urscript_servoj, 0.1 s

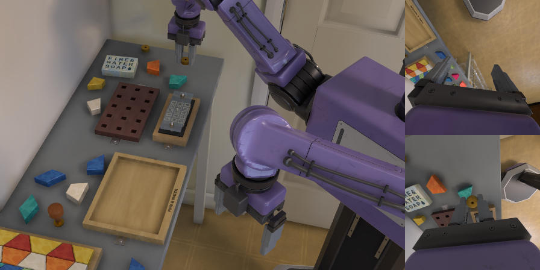R joints 151 30 -98 111 59 -61 -143, 29 -650 95, 0 -1 -100, -53 85 0, 25. L joints 133 5 76 82 99 108 -143, 419 -67 279, 0 0 -100, 0 100 0, 94. Torso joints 727. Camera 821 213 973, -50 -49 -71, -73 68 5
servoj([2.6389, 0.5213, -1.7022, 1.9317, 1.0315, -1.0562, -2.4992]) # right
rq_move(186) # right
servoj([2.3129, 0.0842, 1.3330, 1.4231, 1.7195, 1.8864, -2.5038]) # left
rq_move(0) # left
set_torso([0.727])

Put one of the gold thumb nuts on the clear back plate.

servoj([2.6475, 0.3089, -1.5757, 2.1418, 0.9540, -0.9638, -2.8255]) # right
rq_move(254) # right
servoj([2.3115, 0.0851, 1.3334, 1.4250, 1.7194, 1.8836, -2.5016]) # left
